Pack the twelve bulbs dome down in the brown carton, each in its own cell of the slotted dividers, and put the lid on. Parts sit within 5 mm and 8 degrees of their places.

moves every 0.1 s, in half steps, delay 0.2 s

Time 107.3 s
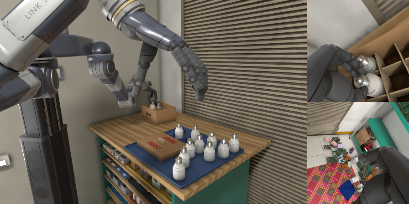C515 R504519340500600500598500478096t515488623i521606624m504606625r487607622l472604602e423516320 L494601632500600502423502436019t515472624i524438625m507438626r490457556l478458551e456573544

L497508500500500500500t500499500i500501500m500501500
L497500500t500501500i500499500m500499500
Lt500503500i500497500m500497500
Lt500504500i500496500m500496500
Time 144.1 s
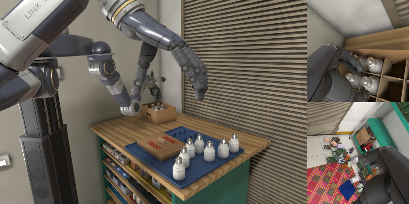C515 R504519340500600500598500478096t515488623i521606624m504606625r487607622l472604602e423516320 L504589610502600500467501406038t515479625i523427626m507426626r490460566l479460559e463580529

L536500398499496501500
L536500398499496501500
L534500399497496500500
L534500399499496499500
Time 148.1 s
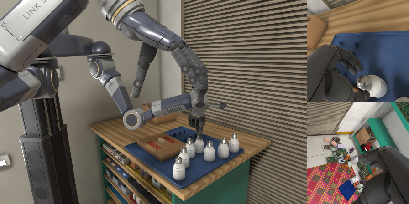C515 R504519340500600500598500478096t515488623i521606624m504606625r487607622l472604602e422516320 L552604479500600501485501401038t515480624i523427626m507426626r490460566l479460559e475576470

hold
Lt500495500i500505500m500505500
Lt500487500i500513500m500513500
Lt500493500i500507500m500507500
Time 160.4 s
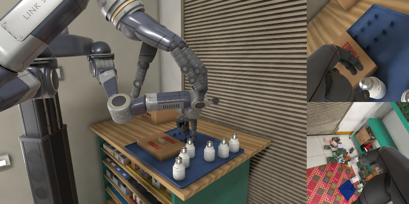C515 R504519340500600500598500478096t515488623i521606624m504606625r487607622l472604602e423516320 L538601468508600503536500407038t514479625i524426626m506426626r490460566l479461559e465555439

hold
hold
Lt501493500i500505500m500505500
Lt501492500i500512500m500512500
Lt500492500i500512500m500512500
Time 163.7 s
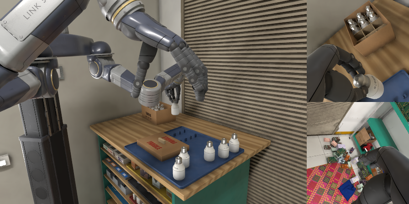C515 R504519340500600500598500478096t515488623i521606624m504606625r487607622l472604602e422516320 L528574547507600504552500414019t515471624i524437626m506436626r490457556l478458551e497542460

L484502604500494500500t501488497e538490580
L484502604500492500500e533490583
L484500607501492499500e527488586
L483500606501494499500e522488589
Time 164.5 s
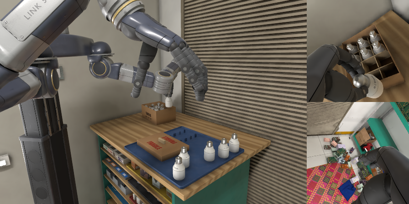C515 R504519340500600500598500478096t515488623i521606624m504606625r487607622l472604602e422516320 L522575593506600505560500420019t515471624i523437625m506436625r490457556l478458551e509536498

L486500581501494499500
L490500559
L494498530
Lt500492498i500504499m500504499
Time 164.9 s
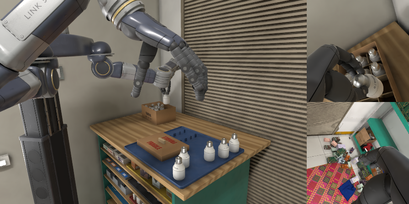C515 R504519340500600500598500478096t515488623i521606624m504606625r487607622l472604602e422516320 L520576612506600505564500423019t515471624i523437625m506436625r490457556l478458551e507534516

hold
hold
hold
hold
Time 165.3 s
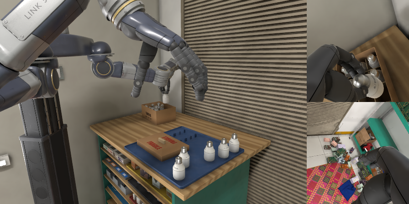C515 R504519340500600500598500478096t515488623i521606624m504606625r487607622l472604602e422516320 L519575615507600506564500423019t515471624i524437625m506436626r490457556l478458551e507534517

hold
L499500499
hold
hold
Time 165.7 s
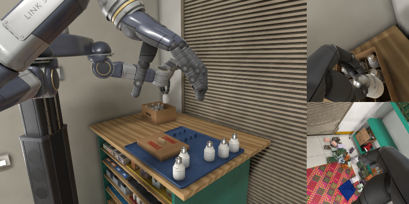C515 R504519340500600500598500478096t515488623i521606624m504606625r487607622l472604602e422516320 L519576615507600506564500423019t515471624i524437625m506436626r490457556l478458551e507534517

L499498499
hold
L499510499500500503500
L500530500499500504500
L499552501499500504500
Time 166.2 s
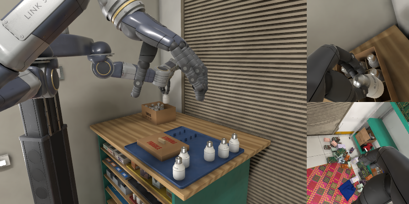C515 R504519340500600500598500478096t515488623i521606624m504606625r487607622l472604602e422516320 L520576614506600506564500423019t515471624i524437625m506436626r490457556l478458551e507534517

L497568500e492528503
L497572500501500499500e491530498
L499570499503500497500e489534498
L494562497504500496500e490534493
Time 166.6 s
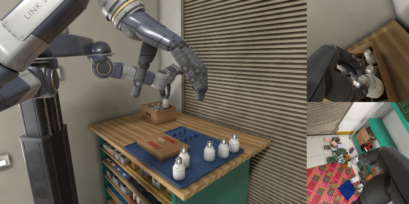C515 R504519340500600500598500478096t515488623i521606624m504606625r487607622l472604602e422516320 L520588614504600505564501423019t515471624i524437625m506436626r490457556l478458551e505540517

L493550496504500493500e492528488
L493538496503500494500e494522492
L496528499e494514497
L499518499501500499500t500496499i499502500m500503499
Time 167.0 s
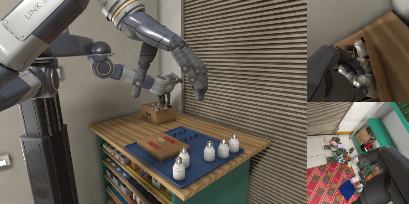C515 R504519340500600500598500478096t515488623i521606624m504606625r487607622l472604602e422516320 L519601614508599508564501423019t515471624i524437625m506436626r490457556l478458551e503547516

L497506500t499500500i500501500m500501500
Lt500501500i500499500m500498500
Lt500502500i500497500m500497500
Lt500503500i500495500m500496500
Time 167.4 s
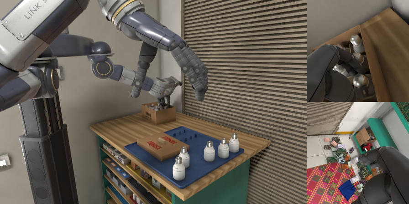C515 R504519340500600500598500478096t515488623i521606624m504606625r487607622l472604602e422516320 L519604614508599509564501423021t515472625i524437625m506436626r490457556l478458551e502548516

Lt500503500m500497500
Lm500498500r500501501l500501501
Lr500503503l500500503
Lr500502506l500501504
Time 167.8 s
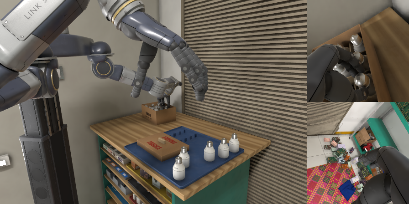C515 R504519340500600500598500478096t515488623i521606624m504606625r487607622l472604602e422516320 L519605614508599508564501423028t515475625i524432625m506432626r490457556l478458551e502548516

Ll501503504
Lr500500503l501502505
Lr500500502
Lr500500502l500500502
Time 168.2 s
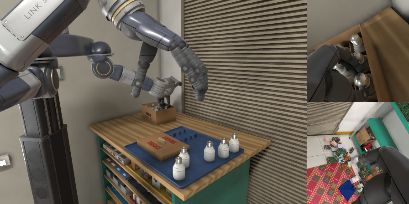C515 R504519340500600500598500478096t515488623i521606624m504606625r487607622l472604602e422516320 L519605614508599508564501423029t515475624i524432625m506431626r490460562l478461556e502548516

Lr500500502l500500502
Lr500500502
L499486499r500500502
L499460499
L501436490500502500500t500504500i500495500m500496500
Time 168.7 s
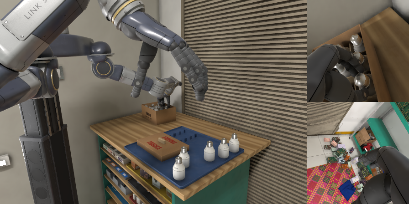C515 R504519340500600500598500478096t515488623i521606624m504606625r487607622l472604602e422516320 L519604614508599508564501423029t515475624i524432625m506431626r490460565l478461560e503548515

L506422470500506500500
L512436441499510501500e521476438
L520466415499516501500
L525490401499520501500
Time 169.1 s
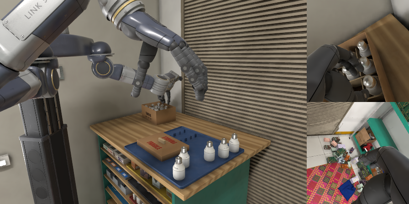C515 R504519340500600500598500478096t515488623i521606624m504606625r487607622l472604602e422516320 L520591610509599508561501421036t515479625i524427625m506428626r490460566l478461560e506543507

L526498397497520503500
L524500398497518503500e488508409
L524500398497518503500e482506409
L524500398497520503500e476508413
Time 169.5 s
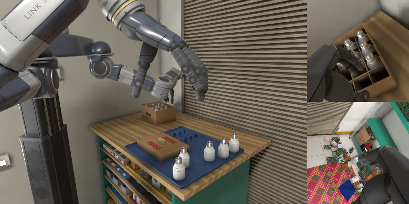C515 R504519340500600500598500478096t515488623i521606624m504606625r487607622l472604602e422516320 L526588588508599506549501413037t515479625i524427625m506427626r490460566l478461560e505545486

L526500400499520501500e470508419
L526500400499518501500e466508424
L524500398497518503500e464506430
L523500400497520503500e460504434
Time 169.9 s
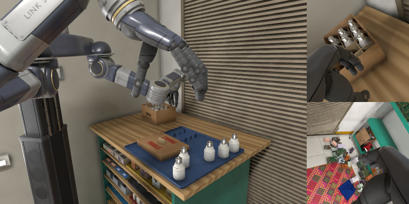C515 R504519340500600500598500478096t515488623i521606624m504606625r487607622l472604602e422516320 L532588565508600504536501407037t515479625i524427625m506427626r490460566l478461560e498547467

L525500401497520503500e459502438
L526500400499520501500e457504446
L526500400499520501500e456502450
L526500400497518503500e459500455
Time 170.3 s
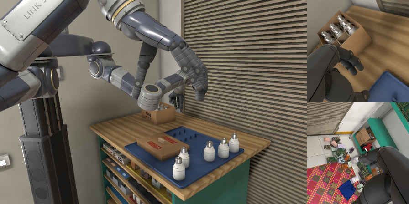C515 R504519340500600500598500478096t515488623i521606624m504606625r487607622l472604602e422516320 L537588542506600502522501402037t515479625i524427625m506427626r490460566l478461560e489548453

L526500400497518503500e463498461
L526500400500520503500e461500465
L527500401500520503500e463498469
L526500400499520501500e470492473
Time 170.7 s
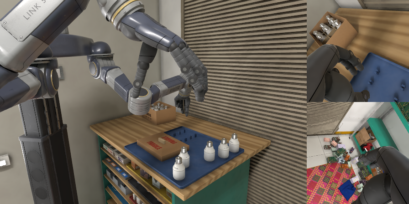C515 R504519340500600500598500478096t515488623i521606624m504606625r487607622l472604602e422516320 L543588519505600501507501400037t515479625i524427625m506427626r490460566l478461560e479548444

L526500400499520501500e473490476
L525500401497520503500
L526500402497520503500
L527500401499520501500
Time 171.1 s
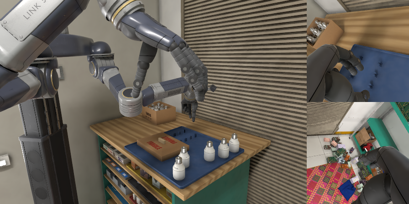C515 R504519340500600500598500478096t515488623i521606624m504606625r487607622l472604602e422516320 L549588497503600501492501400037t515479625i524427625m506427626r490460566l478461560e473547438

L526500400500518503500e494484489
L525502401500518503500e498480490
L525506404499520501500e503484494
L520520421499516501500
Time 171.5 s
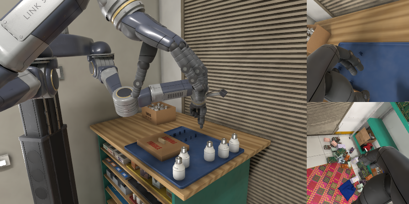C515 R504519340500600500598500478096t515488623i521606624m504606625r487607622l472604602e422516320 L555589474500600501478501402037t515479625i524427625m506427626r490460566l478461560e470544436

L510536456500508500500
L503536484499504499500
hold
L497502503
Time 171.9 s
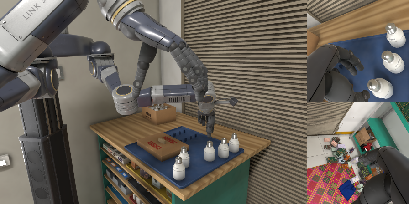C515 R504519340500600500598500478096t515488623i521606624m504606625r487607622l472604602e422516320 L559594459500600501469501405037t515479625i524427625m506427626r490460566l478461560e471546437

hold
hold
hold
hold
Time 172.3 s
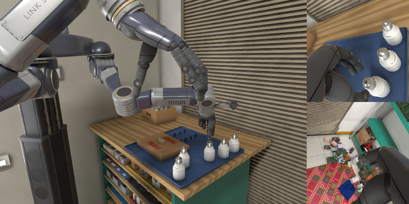C515 R504519340500600500598500478096t515488623i521606624m504606625r487607622l472604602e422516320 L559595459500600500468500405037t515479625i524427625m506427626r490460566l478461560e471546436

L499498504
hold
L499498504
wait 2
L497518503
L499538504
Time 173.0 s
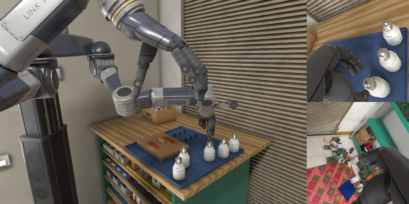C515 R504519340500600500598500478096t515488623i521606624m504606625r487607622l472604602e422516320 L559595459500600500468500405037t515479625i524427625m506427626r490460566l478461560e471546437

L499542504
L499534501
L497520503
L497506503
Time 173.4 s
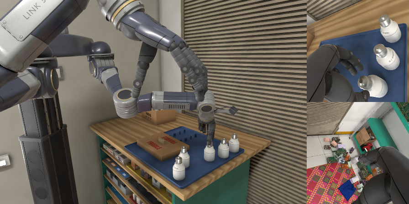C515 R504519340500600500598500478096t515488623i521606624m504606625r487607622l472604602e422516320 L559603460500600500468500405037t515479625i524427625m506427626r490460566l478461560e471549439

hold
Lt500494500i500505500m500505500
Lt500488500i500512500m500512500
Lt500497500i500502500m500501500
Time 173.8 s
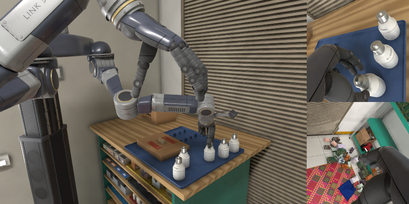C515 R504519340500600500598500478096t515488623i521606624m504606625r487607622l472604602e422516320 L559604460500600500468500405035t515478625i524428625m506428626r490460566l478461560e471550439

Lt501493498i499503499m500503498r500500499l500500499
Lt500499499i499502499m500502499r500499500
Lt501495499i499505499m500506499
Lt501492498i500506499m500507499r500500498l501500498
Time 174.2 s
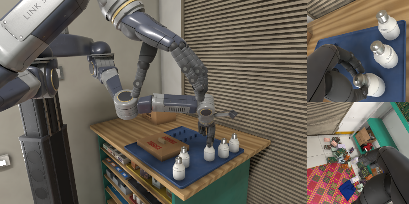C515 R504519340500600500598500478096t515488623i521606624m504606625r487607622l472604602e422516320 L559604460500600500468500405022t515471624i524434625m506434625r490460565l478461559e471550439

Lt501488497i500506499r500500497l501499497
Lr500500497
Li499504499m500505498r500500497l501500498
L499496501r500500497l500500498
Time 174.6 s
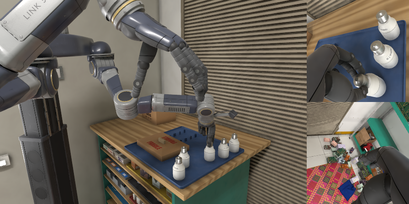C515 R504519340500600500598500478096t515488623i521606624m504606625r487607622l472604602e422516320 L559604460500600500468500405019t515470624i524437625m506436625r490459563l479460556e471550439

L499474501l500500498e504482493
L499448501r500500497l500500498
L497422503
L497404506r500499497l500499498
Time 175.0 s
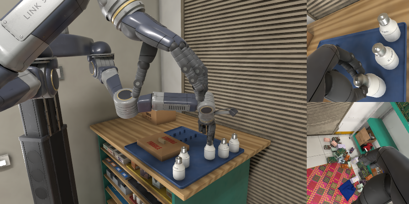C515 R504519340500600500598500478096t515488623i521606624m504606625r487607622l472604602e422516320 L559599459500600500468500405019t515470624i524436625m506436625r490460560l479460554e471547437

L494398513e506454484
L489406528e502458486
L479432556r499499499l500499499e495478490
L470462584e494494495
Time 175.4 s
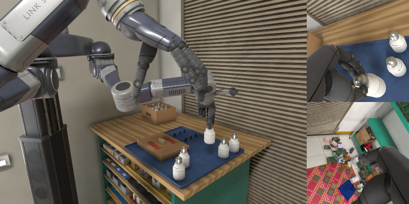C515 R504519340500600500598500478096t515488623i521606624m504606625r487607622l472604602e422516320 L558578462500600500468500405019t515470624i524436625m506436625r490459557l478459552e471538434

L466484598
L464496600r500499499
L464502600
L464502600e509510508
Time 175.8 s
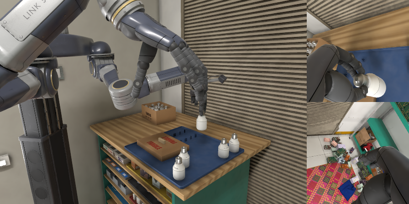C515 R504519340500600500598500478096t515488623i521606624m504606625r487607622l472604602e423516320 L551573482500600500468500405019t515470624i524436625m506436625r490458556l478458551e469539433

L464502600e513506509
L464500600500502500500e521502513
L464500602e528502517
L464502602e534498519
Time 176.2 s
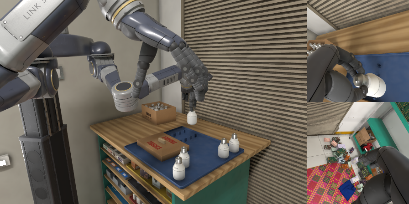C515 R504519340500600500598500478096t515488623i521606624m504606625r487607622l472604602e422516320 L544573503500600500467500406019t515470624i524436625m506436625r490457556l478458551e472541435

L464502600
L464500600
L463500601
L464502600e550494543
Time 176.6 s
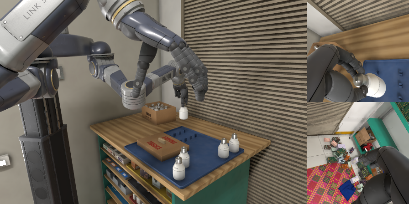C515 R504519340500600500598500478096t515488623i521606624m504606625r487607622l472604602e422516320 L537574525500600499467499406019t515470624i524436625m506436625r490457556l478458551e481540441

L464502600e554490548
L464502600e554492557
L463502601e553494564
L463500601e552492574
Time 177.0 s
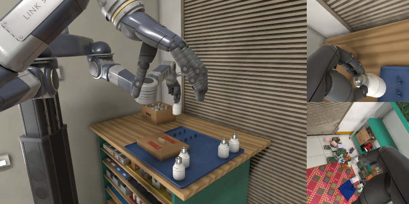C515 R504519340500600500598500478096t515488623i521606624m504606625r487607622l472604602e422516320 L529574547500600499467499406019t515470624i524436625m506436625r490457556l478458551e493538452

L464500600500502500500e548494578
L464502600e543496584
L463502598e537494587
L463502598501500499500e530492589
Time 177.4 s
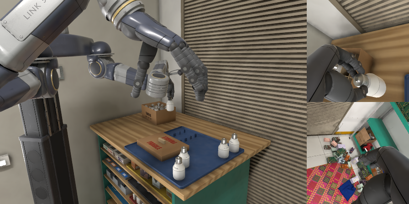C515 R504519340500600500598500478096t515488623i521606624m504606625r487607622l472604602e422516320 L522575568499600499466499406019t515470624i524436625m506436625r490457556l478458551e504536470

L464502600
L464500600
L464500597
L467500591e502490591
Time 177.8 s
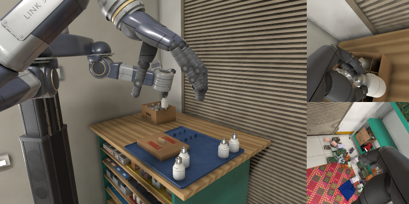C515 R504519340500600500598500478096t515488623i521606624m504606625r487607622l472604602e422516320 L514575590500600499466499406019t515470624i524436625m506436625r490457556l478458551e509535492

L470500575e498490571
L477500555e494496554
L487498529e496502526
Le499502504
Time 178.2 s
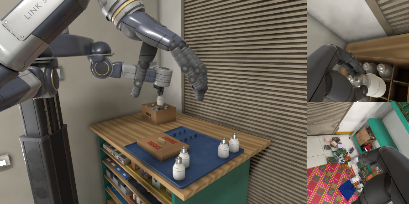C515 R504518340500600500598500478096t515488623i521606624m504606625r487607622l472604602e422516320 L508576607500600499466499406019t515470624i524436625m506436625r490457556l478458551e509533509

hold
hold
hold
hold
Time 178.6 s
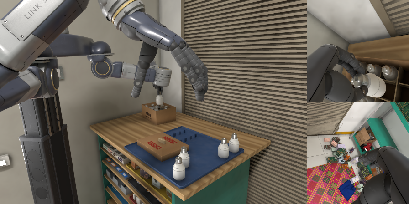C515 R504519340500600500598500478096t515488623i521606624m504606625r487607622l472604602e422516320 L508575608500600500466500406019t515470624i524436625m506436625r490457556l478458551e509533510

L499500499
hold
hold
hold
L497520500503500500500
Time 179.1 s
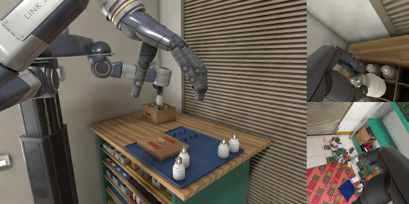C515 R504519340500600500598500478096t515488623i521606624m504606625r487607622l472604602e422516320 L508576608500600500466500406019t515470624i524436625m506436625r490457556l478458551e509533509

L496544499506500500500
L497560497e493534483
L499568499e492532490
L499572501501500499500m500506497e490536493
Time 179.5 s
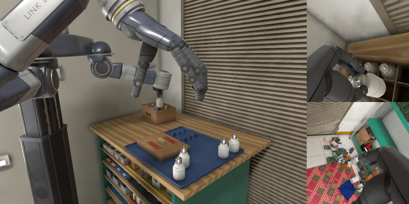C515 R504519340500600500598500478096t515488623i521606624m504606625r487607622l472604602e422516320 L507584607500600502466502406019t515470624i524436625m506436625r490457556l478458551e508538507

L496572502e488536495
L497560500
L497546500
L497532500
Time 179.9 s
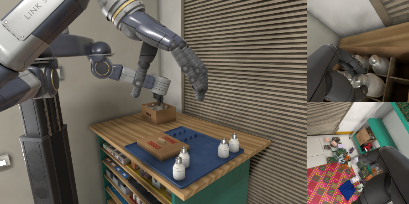C515 R504519340500600500598500478096t515488623i521606624m504606625r487607622l472604602e423516320 L508599608500600503466503406019t515470624i524436625m506436625r490457556l478458551e505546507

L499524499t500492498i500503499m500505498
Lt500497500i500501500m500502500
L497502500t500501500i500499500m500499500
Lt500502500i500498500m500498500
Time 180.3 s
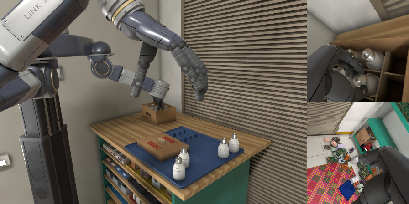C515 R504519340500600500598500478096t515488623i521606624m504606625r487607622l472604602e423516320 L507604608500600503466503406020t515471624i524436625m506436625r490457556l478458551e504549506

Lt500503500i500497500m500497500
Lm500498500
Lt500501500
hold
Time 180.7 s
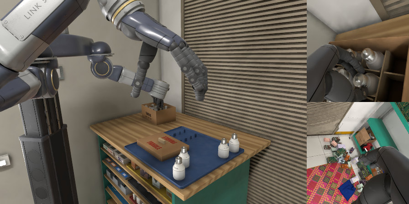C515 R504519340500600500598500478096t515488623i521606624m504606625r487607622l472604602e423516320 L507605608500600503466503406026t515474624i524433625m506433625r490457556l478458551e504549506

hold
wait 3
L500474500
L500446497t500503500i500496500m500496500r500500501l500500501
L506428481500502500500t500505500i500494500m500495500r500500503l501502503e518462484
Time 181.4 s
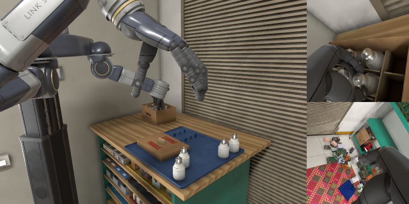C515 R504519340500600500598500478096t515488623i521606624m504606625r487607622l472604602e423516320 L507604607500600503466503406026t515474624i524433625m506433625r490457556l478458551e504548506

L516426461500504500500t500505500m500495500r500501503l500501503e518460465
L532450435499506501500r500502507l501502505e511478437
L541480413499508501500l500501503e503492416
L545496406499510499500r500500504l500500503
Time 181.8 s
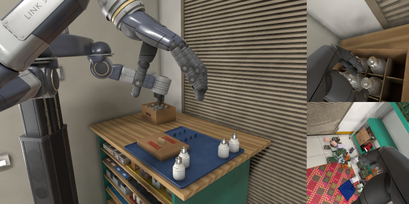C515 R504518340500600500598500478096t515488623i521606624m504606625r487607622l472604602e422516320 L510589602501600503464503407036t515478624i524427625m506427625r490458559l478460554e507541498

L545500406499510499500r500500502l500500502
L543500407499510501500r500500502
L543500407499510501500e477496415
L545500406497510500500l501500501e473492416
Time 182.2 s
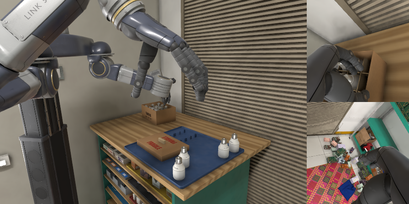C515 R504519340500600500598500478096t515488623i521606624m504606625r487607622l472604602e422516320 L521588581501600503458503409037t515479624i524427625m506427625r490459565l478460558e505542478

L546500407497510500500e468494422
L545500408499510501500e464494427
L546500407499510501500e461494430
L545500406499510499500e460494437
